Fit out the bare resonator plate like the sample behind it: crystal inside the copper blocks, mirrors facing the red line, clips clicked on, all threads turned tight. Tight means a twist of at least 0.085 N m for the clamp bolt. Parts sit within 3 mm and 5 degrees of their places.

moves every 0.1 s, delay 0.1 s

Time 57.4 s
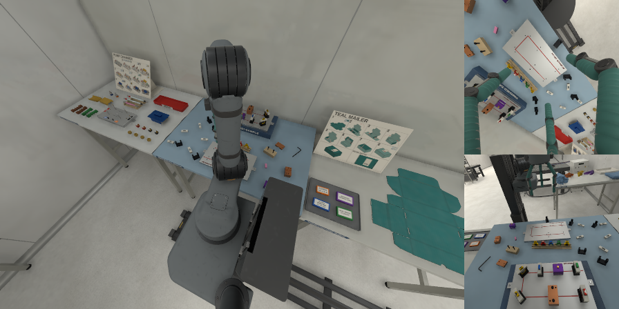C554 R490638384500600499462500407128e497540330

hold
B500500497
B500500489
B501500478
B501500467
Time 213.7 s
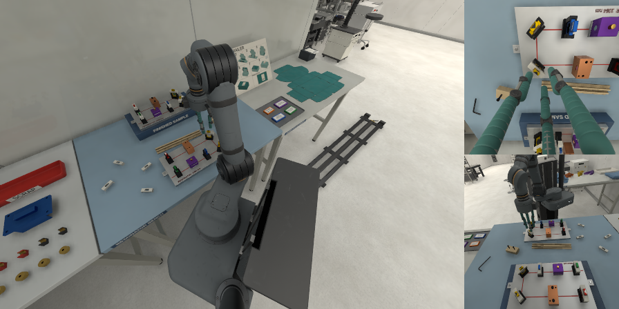C554 R463640394500600500480500402041e490545344

R451494467499524500500e482498487
R449497466499526500500e477498489
R448499466499527500500e475498491
R447502465499527500500
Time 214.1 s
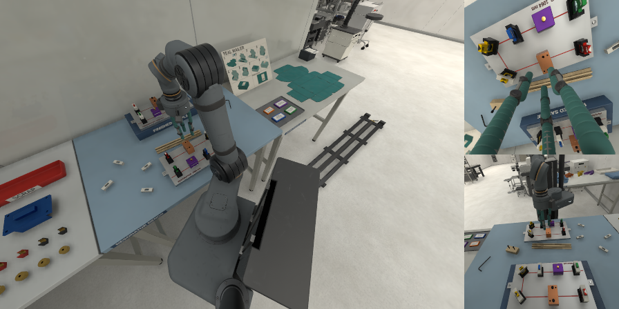C554 R441637379500600500445500417041e482543339

R448504465500526501500
R448504466500526501500
R448504466499526501500
R448506466499526501500
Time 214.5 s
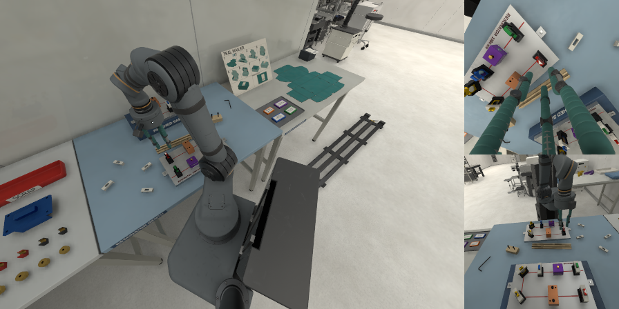C554 R418639363501600500416501445041e469544335

R448507466500526501500
R448508466500526501500
R448509466499526501500
R448510467499527501500
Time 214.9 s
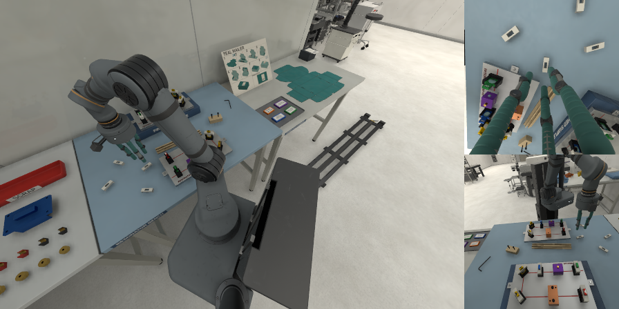C554 R395642348501600500402501482041e451546331

R448511467500526501500e459516488
R449513467500525501500
R452515468500525501500
R457516473500522502500
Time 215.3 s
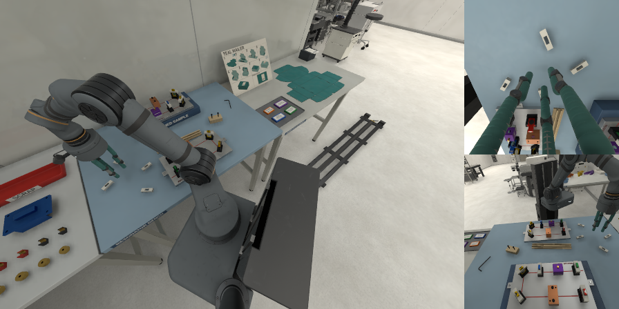C554 R372648332501600499402501522041e430553326

R466516480500516502500
R479513488500511501500
R490510495
R497506500500502501500
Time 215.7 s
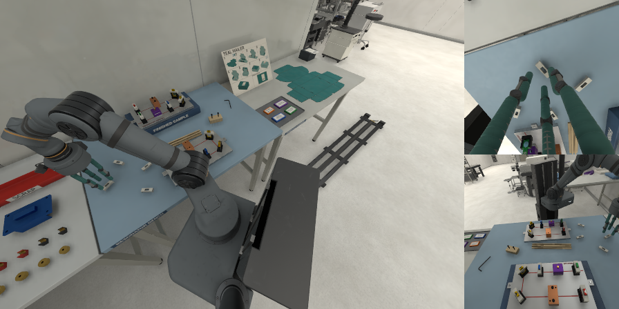C554 R360654323501600500410501543041e417560320

hold
R500500501500500501500
hold
R500500500
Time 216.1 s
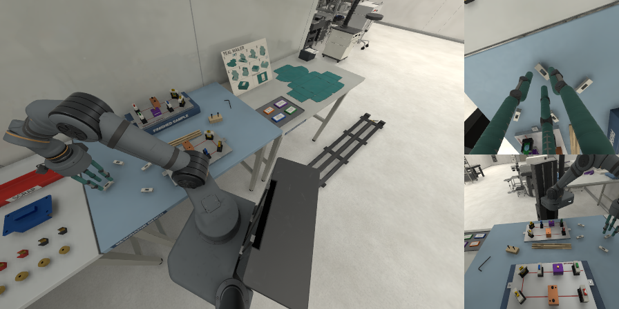C554 R359655324500600500410500544041e416561320

hold
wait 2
R500505500
R500510500
R499514500
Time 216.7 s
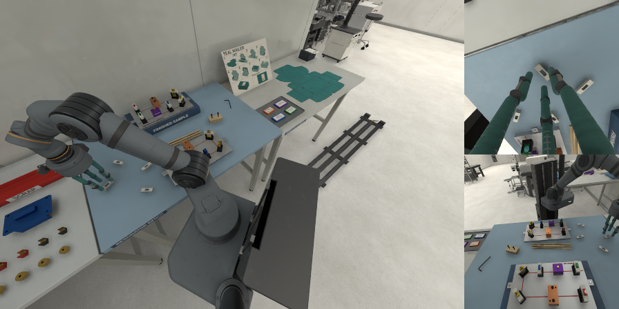C554 R359657324500600500410500543041e416561320

R499515500
R500512500
R500507499501500500500
R500503499
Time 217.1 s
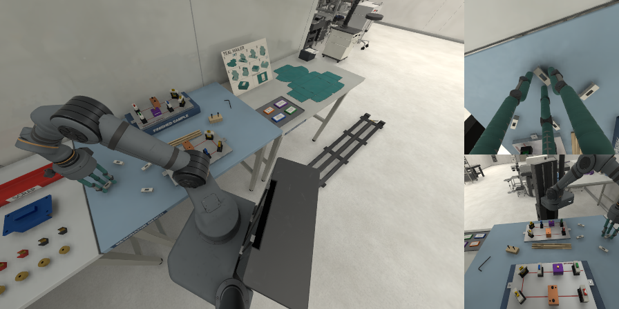C554 R359662324500600500410500544041e414563321

hold
hold
hold
R500500500500500500476
hold
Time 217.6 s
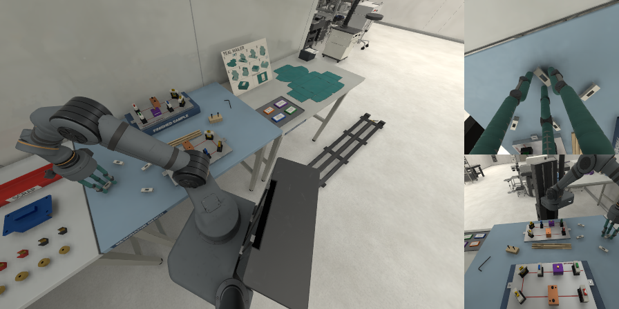C554 R359663323500600500410500544041e414563320

hold
hold
hold
hold
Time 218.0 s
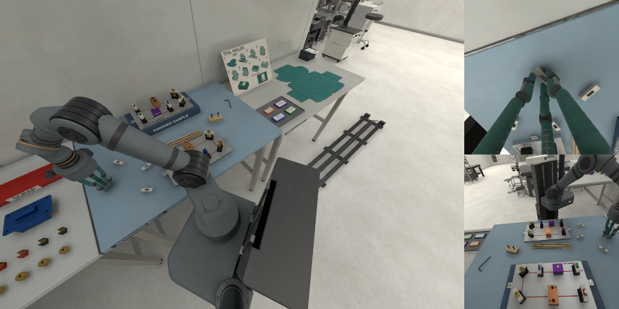C554 R359663323500600500410500544026e414563320

hold
hold
R501496501
R501490501
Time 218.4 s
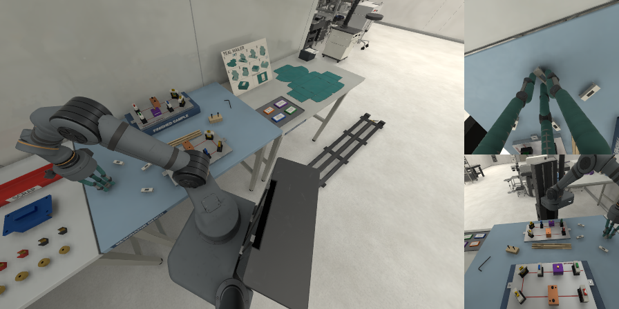C554 R359663323500600500410500544025e414563320

R509483504
R521476508500499500500
R534473514500497500500
R546475519499496499500
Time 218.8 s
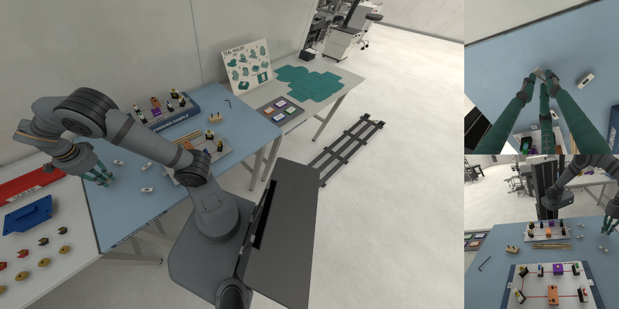C554 R366654326499600501409499542025e420558321

R553479521499496499500
R556483522500496499500
R557486523500496498500
R556488523500496498500
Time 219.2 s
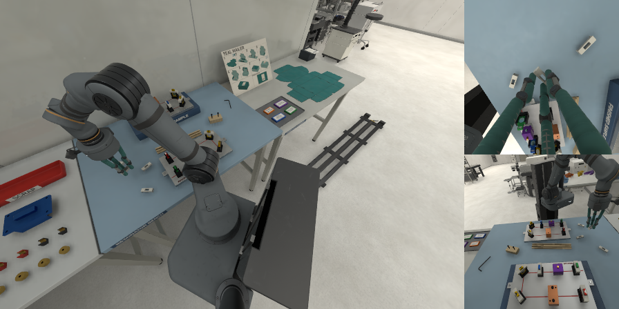C554 R388645336498600501407498537025e441548326

R556489523500495498500
R557491523499495499500
R558492523499496499500
R558493524500496498500
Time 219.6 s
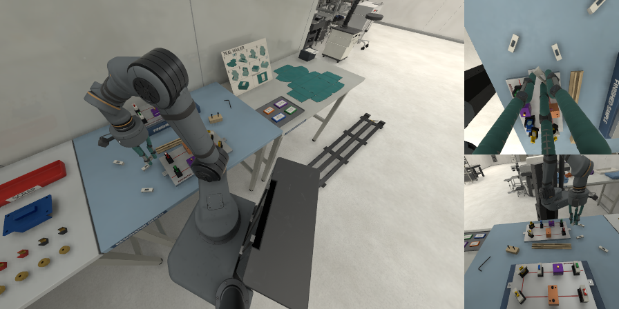C554 R413640347498600500405499530025e464542328

R557494524500496498500
R556495523500496499500e541498499
R557496523500496499500
R558497523500495499500
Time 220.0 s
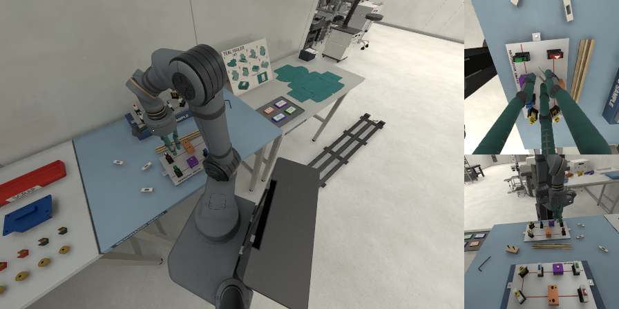C554 R438637357499600500403499524025e484540327

R557499524500495499500
R556500524500496499500
R556502523501496499500
R555504523501496499500
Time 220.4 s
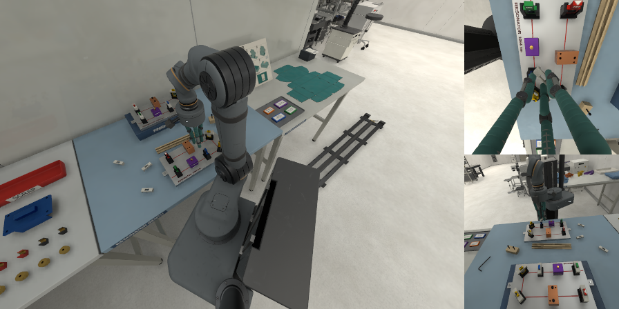C554 R464637368499600499401499517025e498540325

R547506520500496499500
R536509516500497498500
R523510510
R511508505501499499500
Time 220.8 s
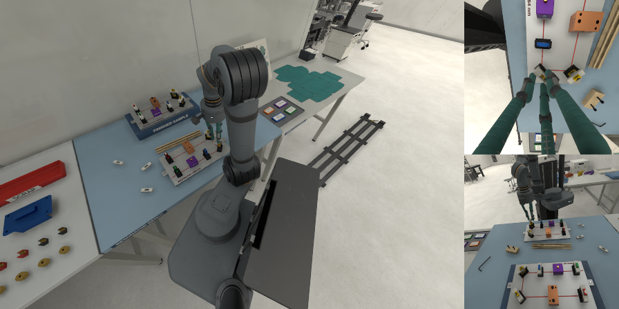C554 R483640376500600499401500511025e504540326

R504505502
hold
hold
hold
hold
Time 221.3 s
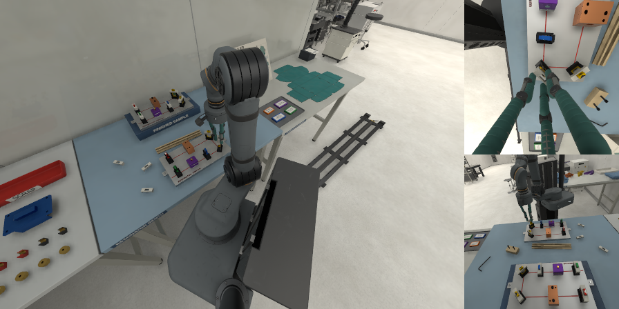C554 R484642377500600500401500511025e505540327

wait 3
R500501500
R500503500
R500505500
R500506500
R500506500
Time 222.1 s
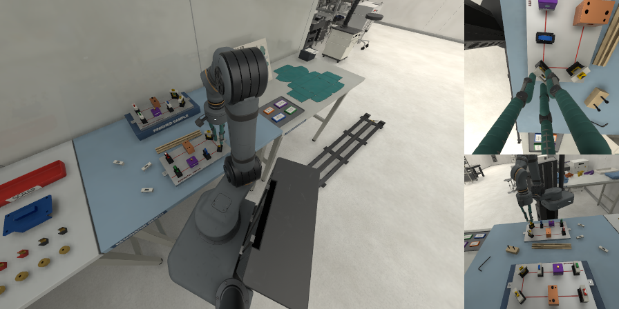C554 R484643377500600500401500511025e505540328

R500505500
R500505500
R500505500
R500505500
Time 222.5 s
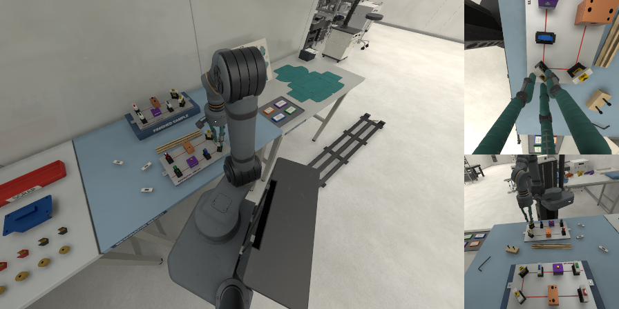C554 R484646377500600500401500511025e504541329

R500505500
R500505500
R500505500
R500505500
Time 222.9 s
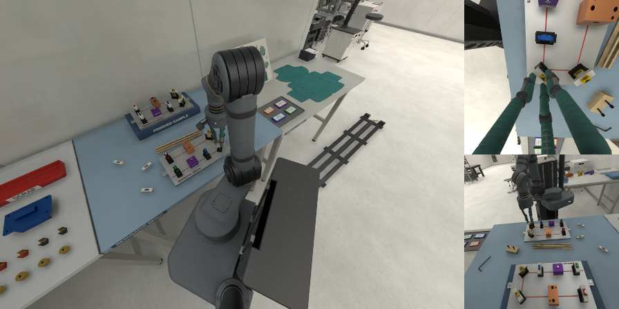C554 R484648377500600500401500511025e504541330

R500505500
R500504500
hold
R500500500
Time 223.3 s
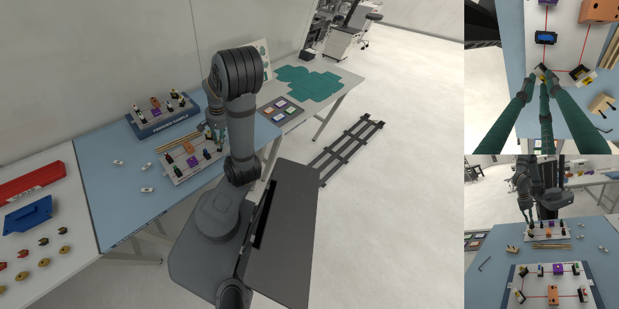C554 R484650377500600500401500511025e503541332

hold
hold
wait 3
R500502500
R500503500
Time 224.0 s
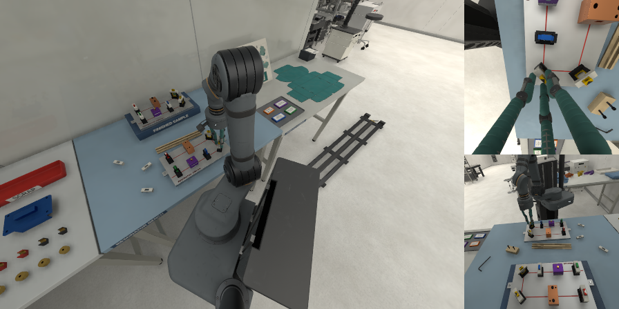C554 R484650377500600500401500511025e503541331

R500505500
R500507500e495500503
R500508500
R500509500
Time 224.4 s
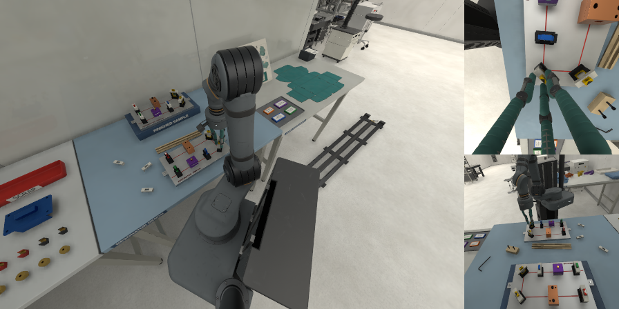C554 R484650377499600500401499511025e502541332

R500509500
hold
R500507500
R500505500
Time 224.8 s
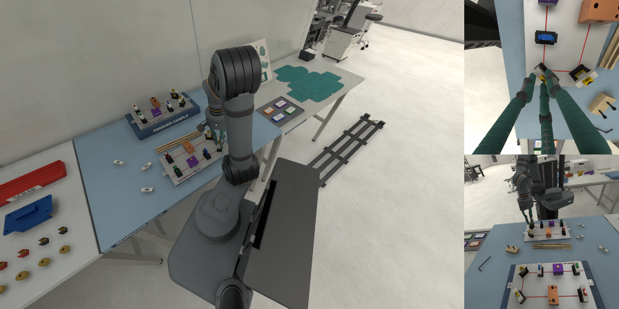C554 R484650377500600500401500511025e502541332

R500502500
R500500500
hold
hold
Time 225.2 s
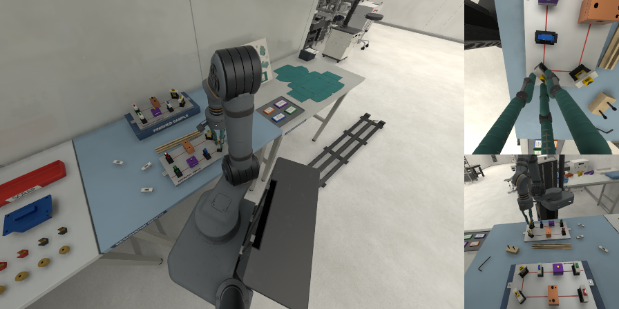C554 R485650377500600500401500511025e502541331

R500500500500500500516
hold
hold
hold
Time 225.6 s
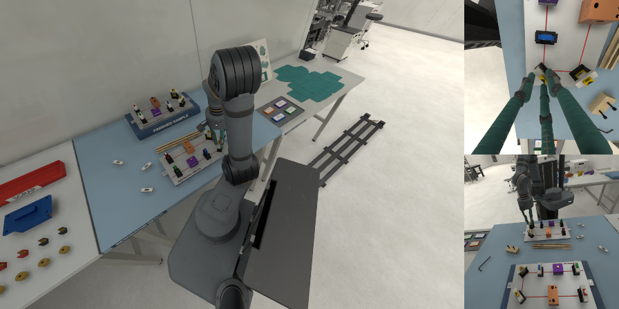C554 R485650377500600500401500511033e502541331

hold
hold
R500499500
R500494500
R499487500
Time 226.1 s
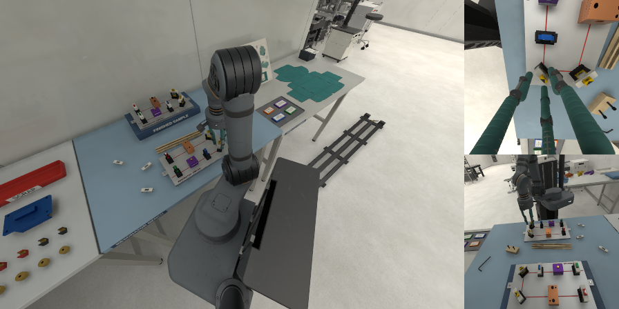C554 R485649377500600500401500511041e502541331

R495480499500499500500
R488477498500496500500
R472481496500491500500
R457486494500486500500
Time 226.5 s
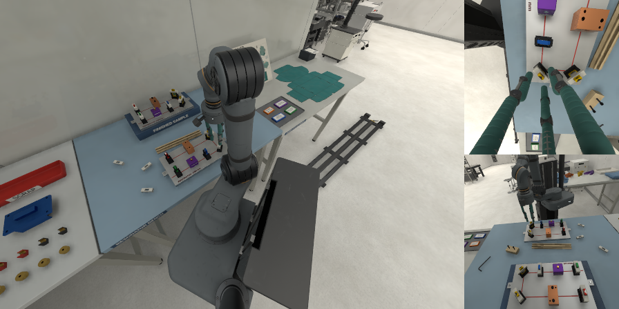C554 R480641376500600500400500506041e503540327

R445491492499482499500
R440495491499480500500
R439498491500480500500
R440500490500480500500
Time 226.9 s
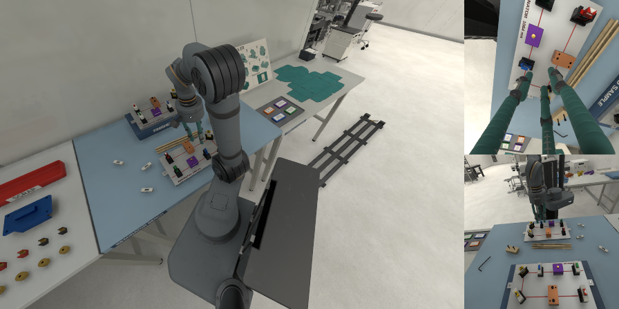C554 R456637372501600500402501479041e493540329

R439502490500480501500
R439503491500480501500
R439504491500480501500
R439506491500481501500
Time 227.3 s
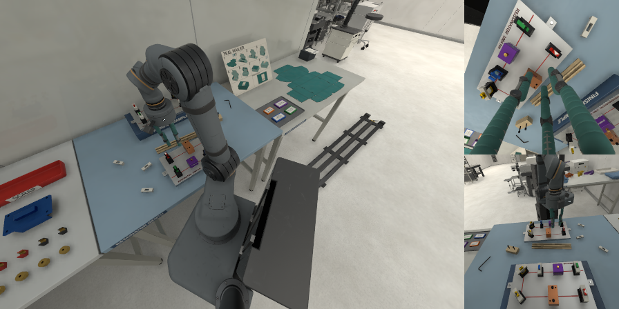C554 R429638368501600500414501450041e476542334

R440507491500481501500
R440507492500480502500
R440508492500480502500
R440510492501480501500
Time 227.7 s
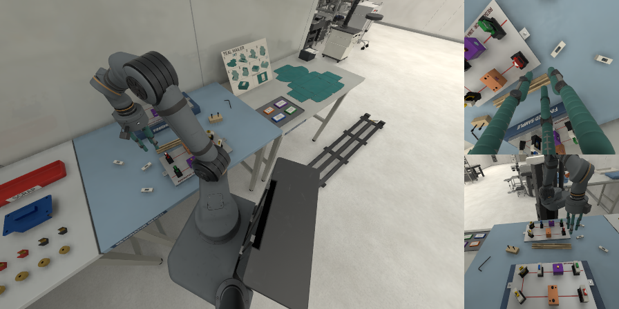C554 R402641363501600499433500426041e455547337

R440511492501480501500
R440513492500481502500e453525502
R442515493501482502500e453528500
R446516494501482501500e456529497
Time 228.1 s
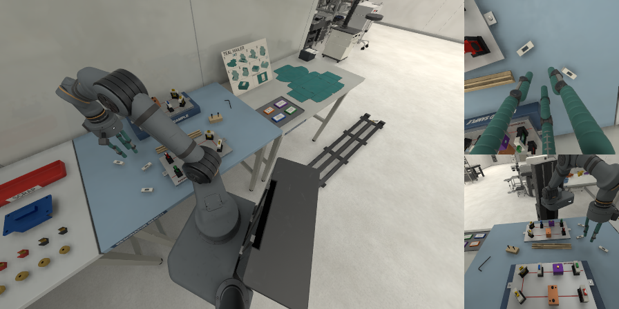C554 R376647359501600499458500409041e432557338

R456516495501486501500
R469516498501490502500
R484512500500495502500
R494507502500498502500
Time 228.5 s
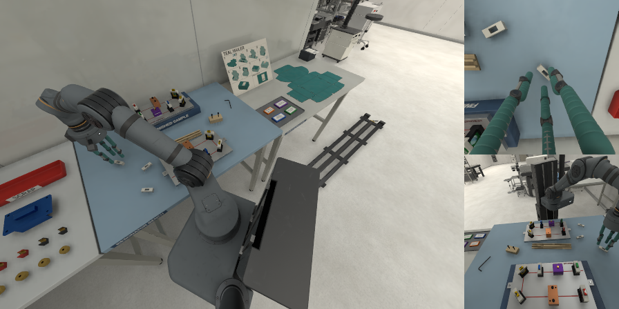C554 R359654356501600500476500403041e415568337

R498503502
hold
hold
hold
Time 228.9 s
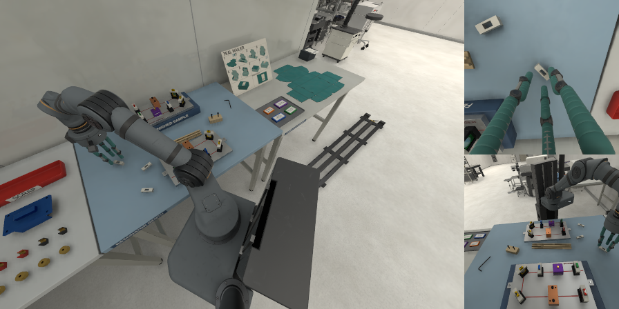C554 R358655356500600500477500403041e414570337

hold
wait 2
R500505501
R499511501500500499500
R499515500
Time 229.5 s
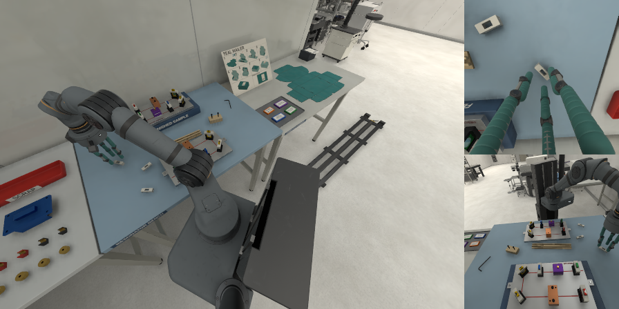C554 R358656356500600500477500403041e414570337

R499517500
R500513500
R500507500
R500503500
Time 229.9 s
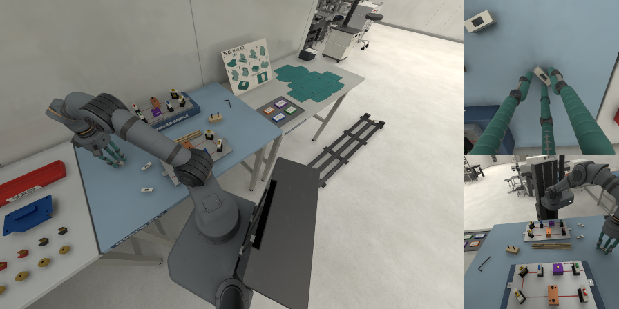C554 R358663356501600500477500403041e412573338

hold
hold
hold
R500500500500500500476
hold
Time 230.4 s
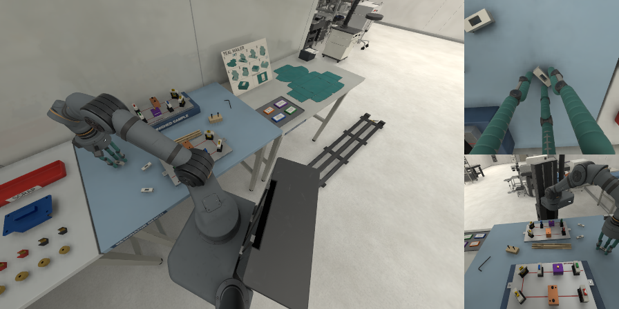C554 R358663356500600500477500403041e412573338

hold
hold
hold
hold
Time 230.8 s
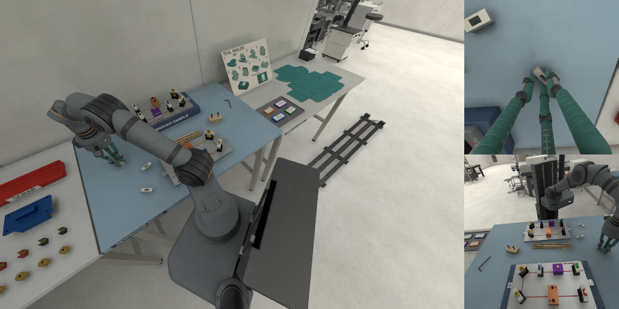C554 R358663356500600500477500403026e412573338

hold
hold
R500496500
R501489500
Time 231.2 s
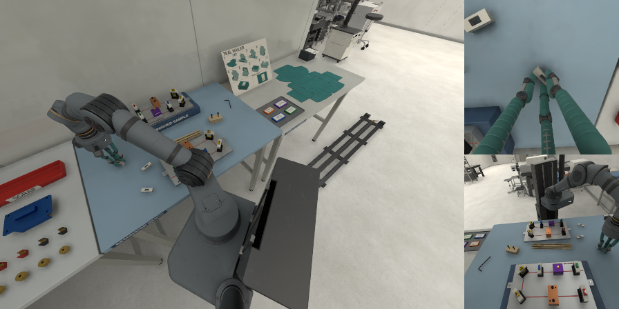C554 R358663356500600500477500403025e412573338

R510481501500502500500
R523473502500504500500
R537470503500506500500
R550471503500508499500
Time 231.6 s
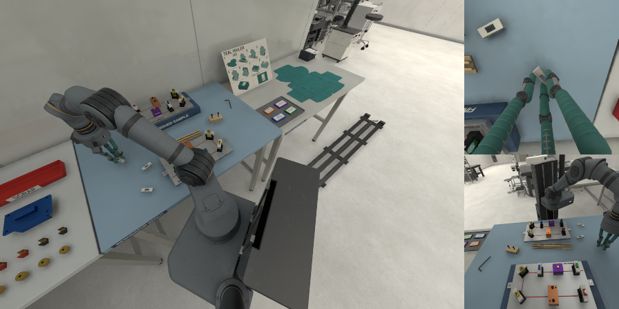C554 R363655357500600500474500403025e418567338

R558476504499510499500
R561481504499511499500
R563484504499511498500
R563487504499511498500
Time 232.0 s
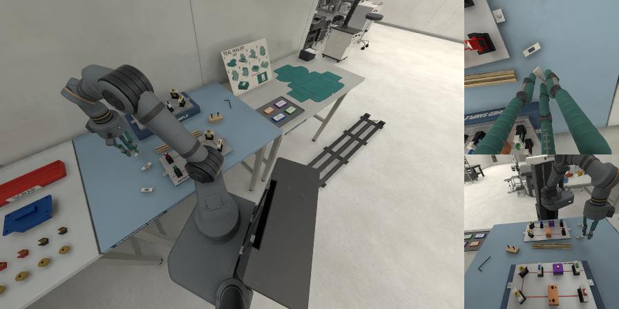C554 R386644359499600501461500408025e441552337

R563489504499511498500
R563491504499511498500e552487495
R563492504499511499500
R564494504499511499500
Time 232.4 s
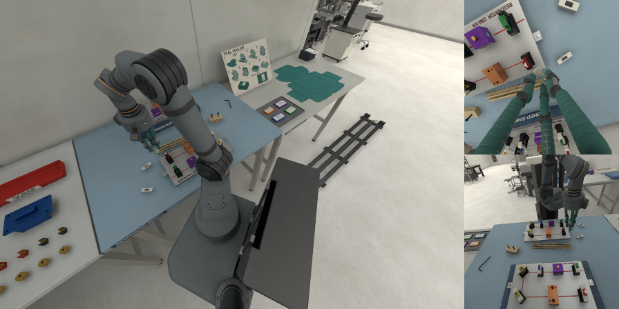C554 R414639361500600501446501416025e465544334

R563496504499511499500
R563498504499511498500
R563500505499511498500
R562503505499511499500
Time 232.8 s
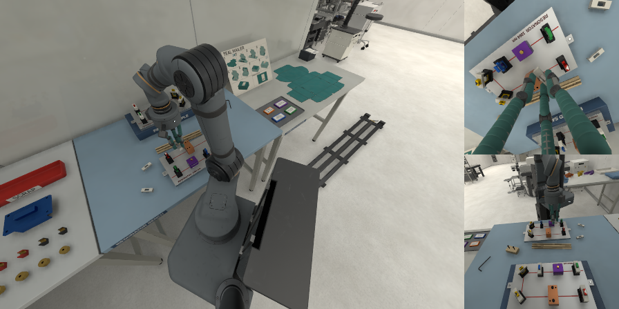C554 R442637363499600501433500426025e487540329

R555506504500509499500
R542510503500507499500
R527511502500505499500
R513509501
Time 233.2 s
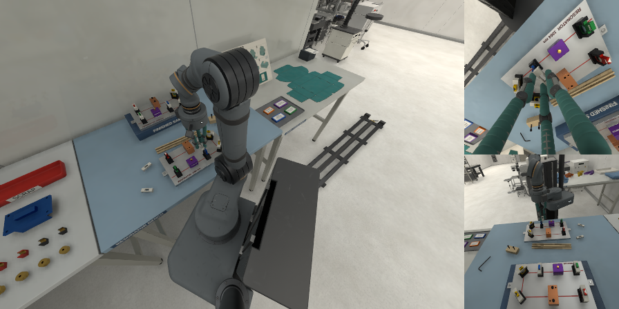C554 R465639365499600500423499436025e500540323

R504505501500501499500
R501502500
hold
hold
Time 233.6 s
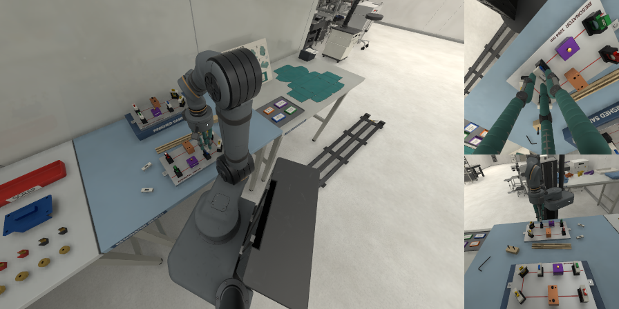C554 R469642366500600500421500438025e501540323

hold
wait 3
R500501500
R499502500
R499503500
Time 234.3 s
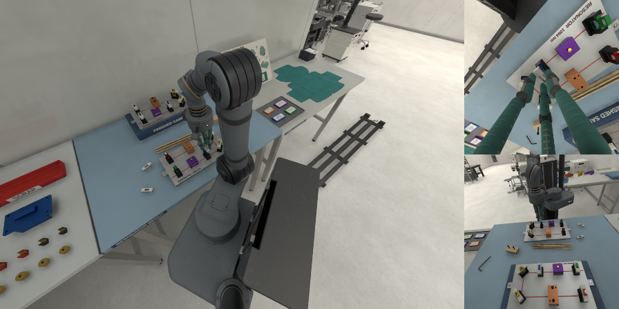C554 R469642366500600500421500438025e501540323

R499504500
R500505500
R500505500500501500500
R500505500
